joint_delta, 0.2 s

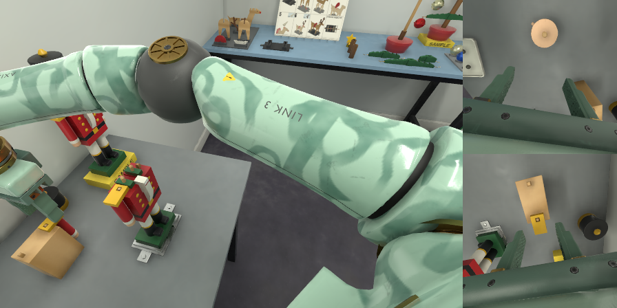R joints 111 -12 -103 52 -105 100 -96, 558 94 138, -2 1 -100, 80 61 -1, 48. L joints 121 50 -111 135 121 -92 28, 387 186 128, 0 0 -100, 99 14 0, 76. Torso joints 216. Base. Camera 185 -50 499, 54 -43 -72, -62 -78 0

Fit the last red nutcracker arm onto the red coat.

R500499499499501502498500 L501555451524448521676500 B500500500
